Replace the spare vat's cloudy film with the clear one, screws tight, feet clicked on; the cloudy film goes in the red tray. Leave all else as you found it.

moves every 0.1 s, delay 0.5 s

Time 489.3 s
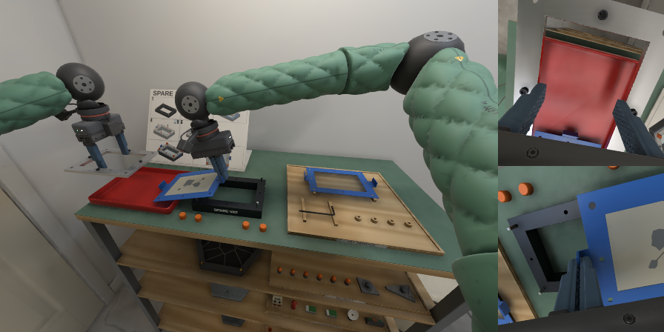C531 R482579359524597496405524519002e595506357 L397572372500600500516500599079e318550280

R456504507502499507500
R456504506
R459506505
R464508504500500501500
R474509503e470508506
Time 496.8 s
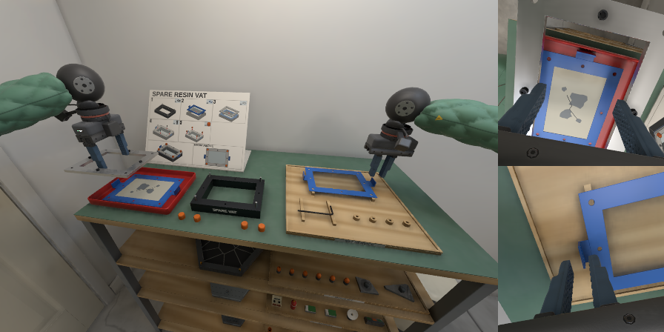C531 R602585372500600500402500517020e687550280 L396572373500600500516500599079e316550280

R499506499
R500514499
R500516498
R500513498
R499507499
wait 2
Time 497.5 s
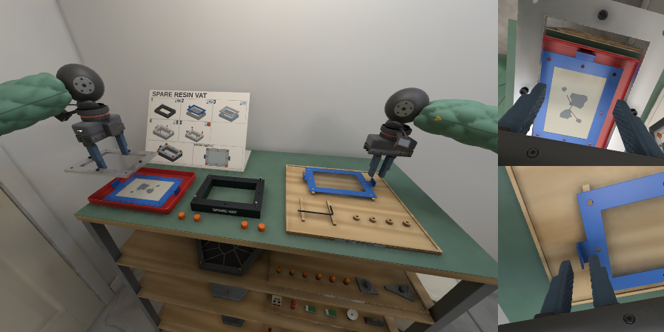C531 R602587372500600500402500517020e687551280 L396572373500600500516500599079e317550281

R500498499500500500480
hold
hold
hold
hold
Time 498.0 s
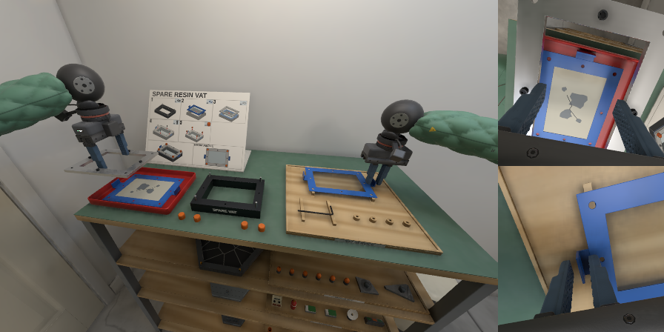C531 R602592372500600500402500517020e688552280 L396572373500600500516500599079e316550280

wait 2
R499492499
R497485498
R488474496
R475467494
R459475491e487479529
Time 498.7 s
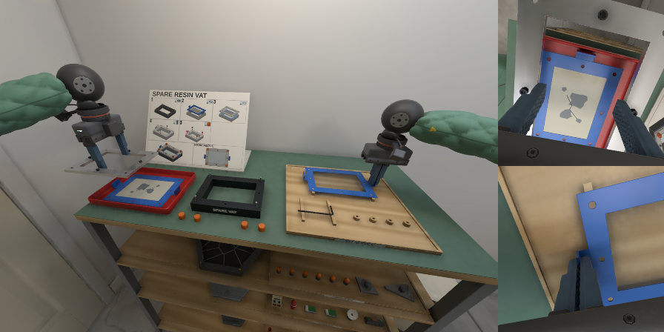C531 R602592372500600500402500517002e688552280 L396572373500600500516500599079e316550280

R445488488e483477536
R439495487e479478541
R441498487500499501500e476478541
R440499487
R440499486
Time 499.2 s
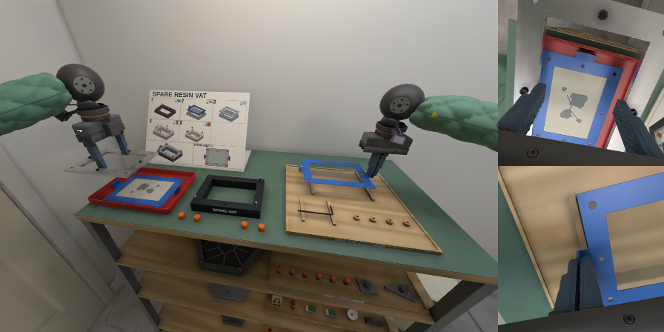C531 R592581370500600500402500517002e685547287 L396572373500600500516500599079e316550281

R441499487e467479544
R440498487e462477545
R441498487e458478545
R443498487e457480543
R450499489e460484537
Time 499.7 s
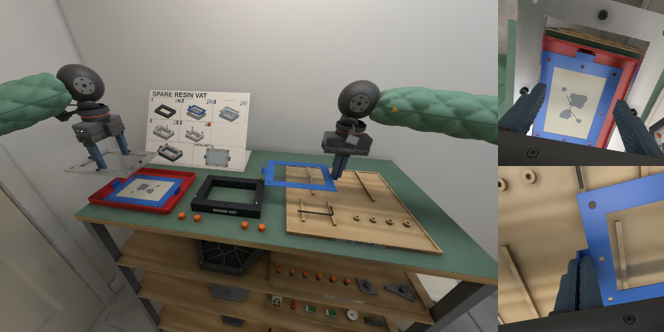C531 R560580363501600501401501517002e672535308 L396572373500600500516500599079e317550280

R457499490e463489532
R467499492500499501500e470492524
R478499495
R489498497
hold
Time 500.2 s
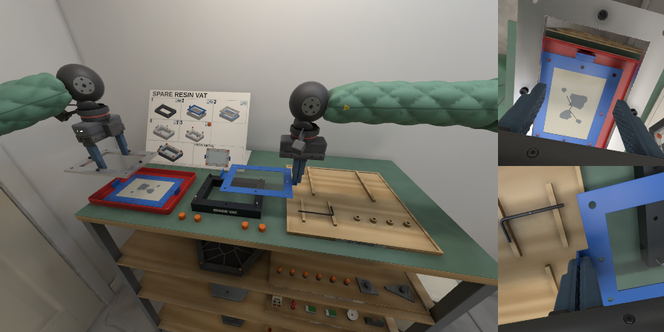C531 R529580356501600500401501516002e652522329 L396573373500600500516500599079e317550280

hold
hold
hold
hold
R502499499
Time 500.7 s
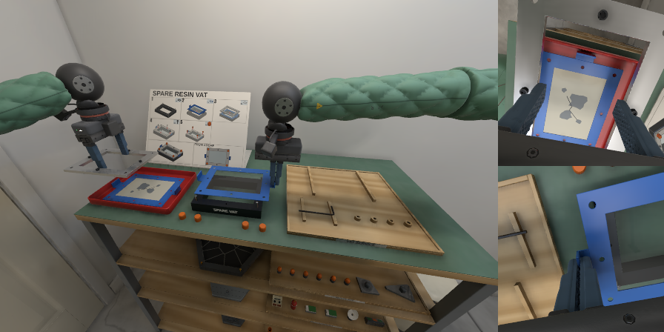C531 R518580354500600500401500516002e643519336 L396572373500600500516500599079e317550280

hold
R502499499
hold
hold
hold
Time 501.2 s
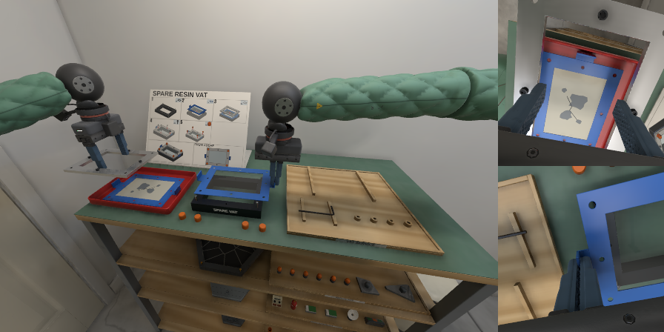C531 R518580354500600500401500516002e643519336 L396572373500600500516500599079e317550280

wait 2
R495504501
R490509502499500501500
R490509502
R493505502
R497503500
R500502499
R501502499
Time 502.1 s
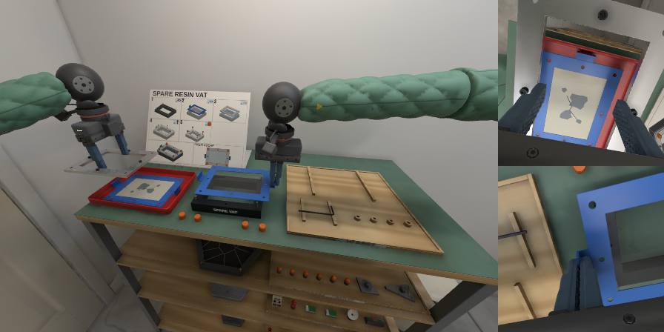C531 R516581355500600500401500516002e640520338 L396572373500600500516500599079e317550280

R501502499
R501503499
R501503499
R501504499
R501505499
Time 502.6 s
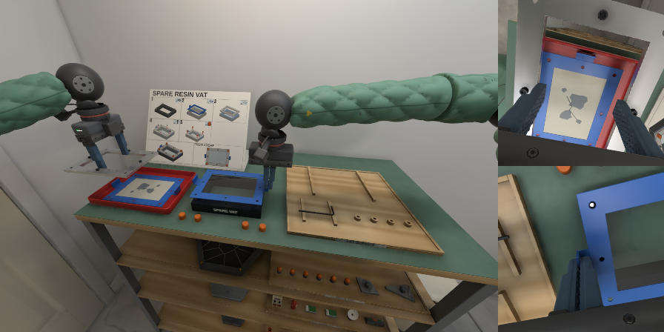C531 R514584356499600499401499516002e639521340 L396572373500600500516500599079e317550280

R501505499e497502503
R501503499
R501501499
hold
hold
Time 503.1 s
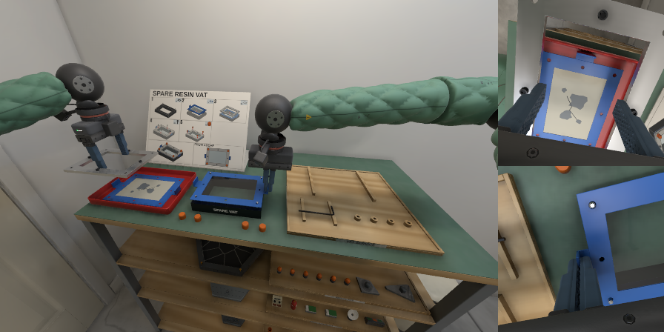C531 R514587355499600499401500516002e639522341 L396572373500600500516500599079e317550280

R501499499
hold
hold
hold
hold
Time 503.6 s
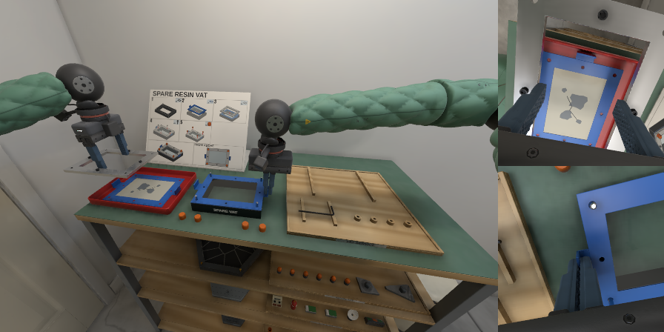C531 R514589355499600500401499516002e639522341 L396572373500600500516500599079e317550280

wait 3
R501499499500500500518 L518498497
R501497499 L537499494
R501489500 L550500493e516497530
R505481499500500500496 L558500491e520495535
R522477495 L560500491e522497537
R542478492 L562500490e526497540
R556483490 L563500490e529496541
R558487490 L562500491e532495541
R554490490 L562501491e535496542
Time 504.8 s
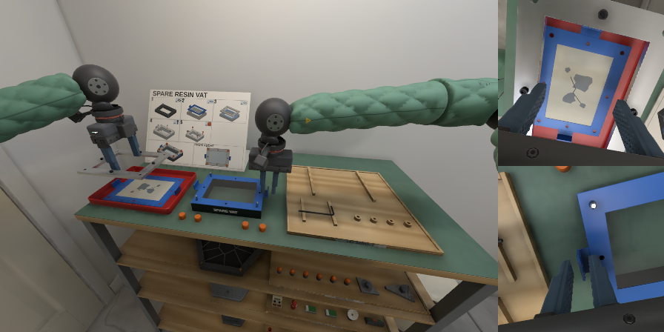C531 R514586356500600499401500516020e639520339 L413573370500600500516500599079e323549291

R547492492 L561501491e538497542
R536494493 L560501491e539497540
R526495495 L559502491e543496539
R512496497 L553501491e541496534
R503497498 L546502492e537498529
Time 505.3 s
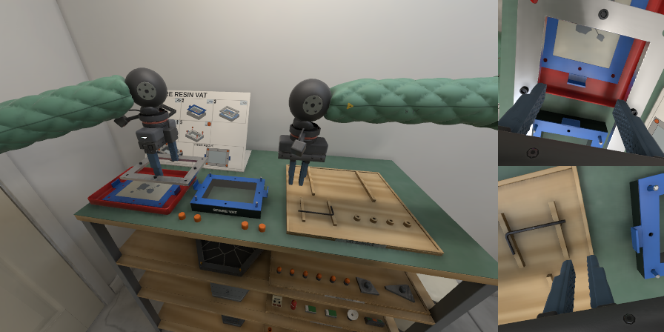C531 R538577352499600500401499516016e662526318 L445575366499600500516500599079e338545312

L535506494500500499500
L524508495
L512507497
L503503498
hold
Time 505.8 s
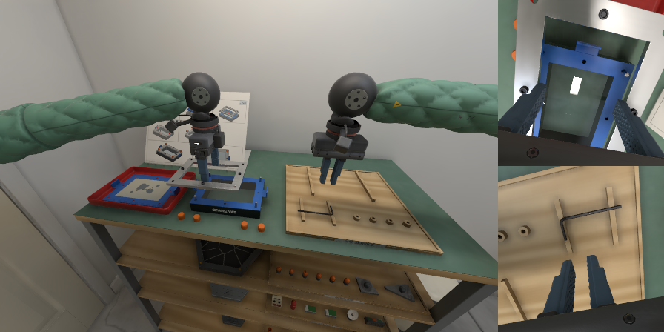C531 R552575349499600500401499516016e670531308 L477576361499600500516500599079e359542331

L499499499
R499499499
hold
hold
hold
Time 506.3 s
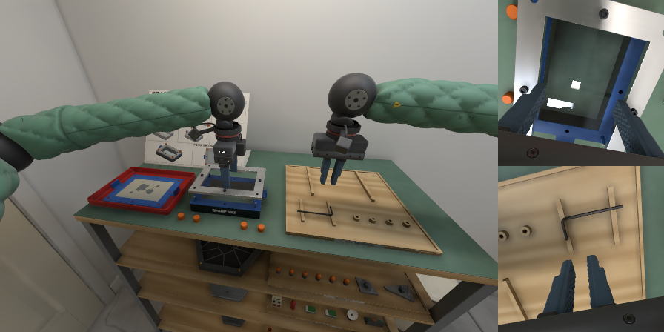C531 R552575349500600499401500516016e670531308 L486581360500600500516500599079e364544334

R498498499
R497498498
hold
R499498499
hold
hold
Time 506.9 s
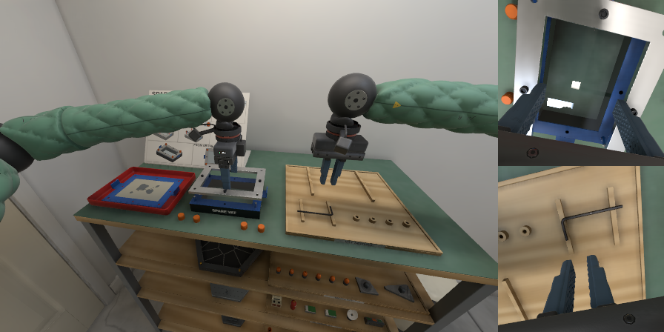C531 R552576349500600499401500516016e670531308 L486581360500600500516500599079e364544335

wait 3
L499500498
L498502497
L498503497
L498503498
L498503498
L499503498
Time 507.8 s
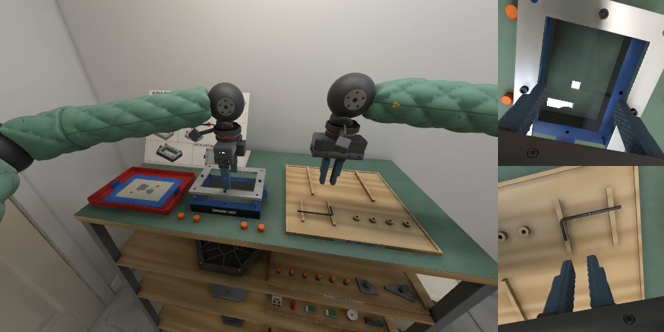C531 R552575349500600499401500516016e670531308 L486581360500600500516500599079e364544335

L499503499
L499503499
L499503499
L500503499
L500503499
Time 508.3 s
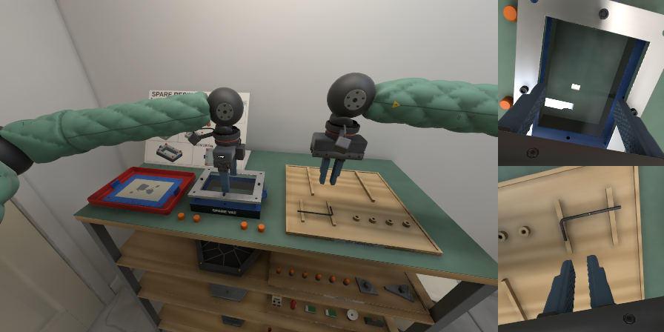C531 R552575349500600499401500516016e670531308 L485584359500600500516500599079e363546334

L499503499
L499503499
L499503498
L499502498
L499501499
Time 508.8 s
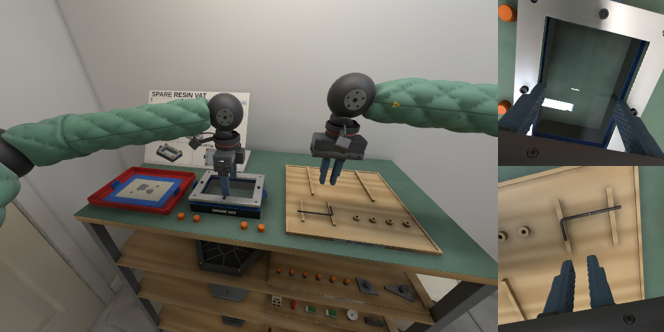C531 R552575349500600499401500516016e670531308 L485587359500600500516500599079e363548334

hold
hold
hold
hold
hold
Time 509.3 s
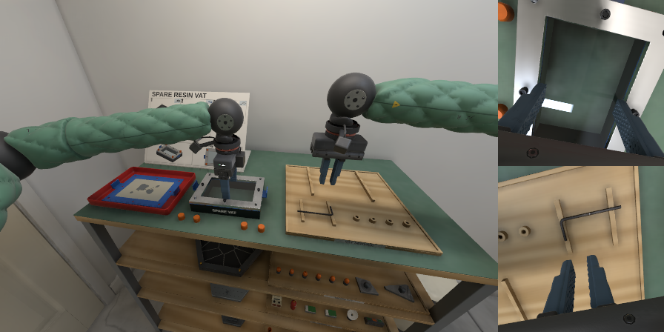C531 R552575349500600500401500516016e670531308 L485589359500600500516500599079e363549335

hold
L499500499500500500487
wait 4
L500493498
L500485498500500500460e503493501
L499483498500491500460e502490500
L499488497500478500471e500491499
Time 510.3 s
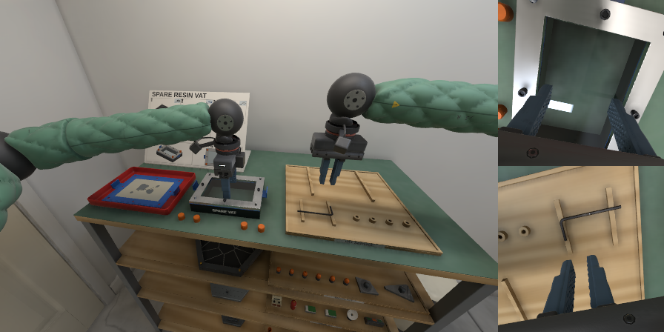C531 R552575349500600499401500516016e670531308 L485590359500600500516500599066e363549334

L499492496500466500500e500492499
L498494493500458500500e499492498
L498495491500454500500e498490497
L498496490500454500500e498490497
L498496490500454500500e498490497
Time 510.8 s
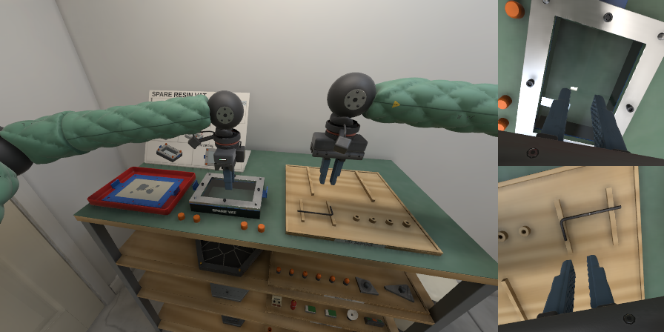C531 R552575349500600499401500516016e670530308 L485584359500600500500500600026e363544334

L498496491500454500500e499490497
L498497491500454500500e497490496
L498497490500453499500e497490495
L498497490500452499500e497489495
L497498490500454500500
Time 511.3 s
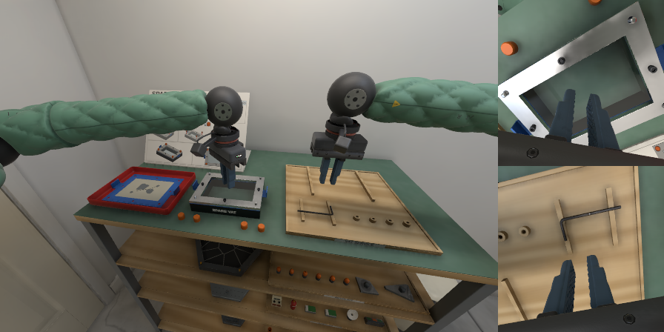C531 R552575349500600499401500516016e670531308 L485582355500600500425500566015e362537332

L498497490500453500500
L498498490500453500500
L498498490500454500500e500487495
L498498490500454500500e500486495
L498498491500458500500e500487495
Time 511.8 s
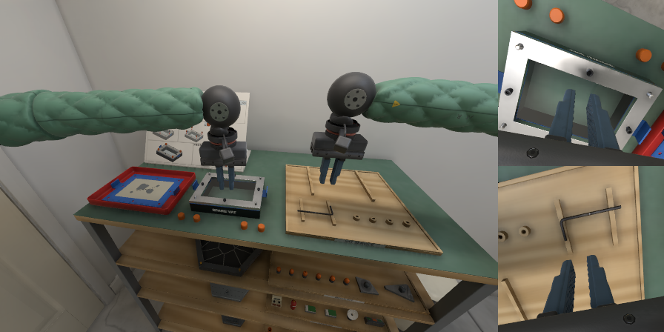C531 R552575349500600499401500516016e670530308 L484581350500600500401500484015e360530329

L498498492500465500500
L498498494500477500500
hold
hold
L499500500
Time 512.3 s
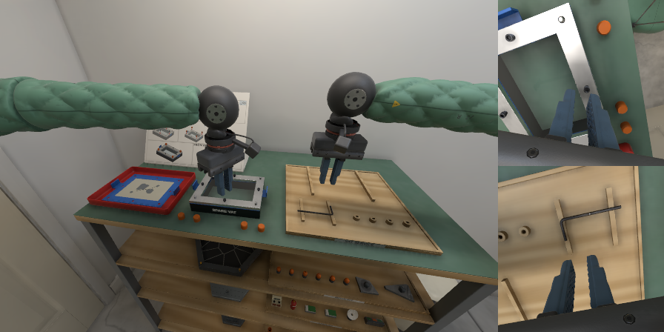C531 R552575349500600499401500516016e670530308 L483581345500600500447500415015e359521325

L499507500
L499513499
L499513499
L499509499500499500484
hold
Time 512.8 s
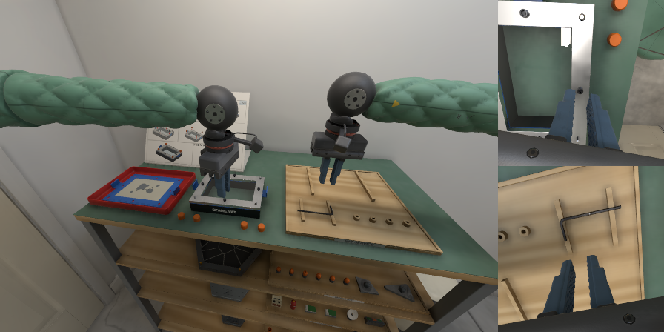C531 R552575349500600499401500516016e670530309 L483581344500600500466500406015e359519324

L500500499
hold
L500499499501504499500
L500499499501524499500
L500499499500545500500e500515506
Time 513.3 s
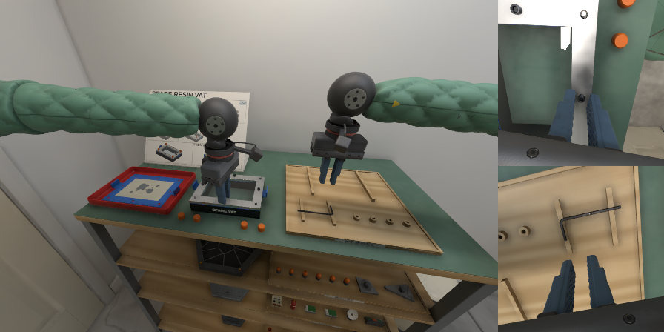C531 R552575349500600499401500516016e670530308 L483587344500600500466499406007e359522325

L500499499500553500500
L500499499500555500500
L499499499500554500500e500517505
L499499499500553500500
L499500499500553500500
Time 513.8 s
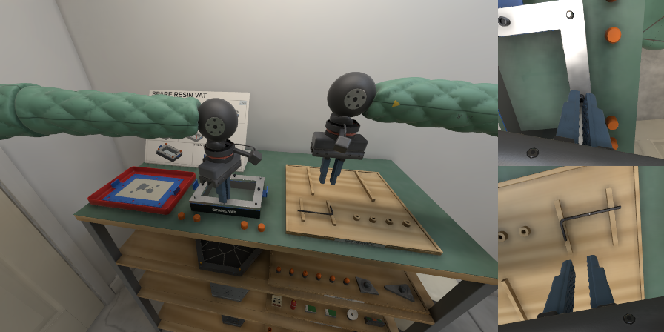C531 R552575349500600499401500516016e670531308 L483587345500600500436500423006e359525326

L499500499500554500500e500518505
L499500499500553500500
L499500499500554500500
L499500499500554500500e500516504
L499500499500554500500
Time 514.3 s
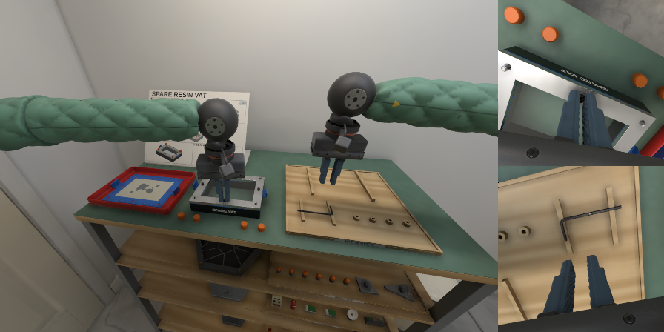C531 R552575349500600500401500516016e670530308 L483587345500600500401500515006e358534328

L499500499500554500500
L499500499500554500500e502515504
L499500499500554500500
L499500499500553500500
L499500499501554500500e501515503
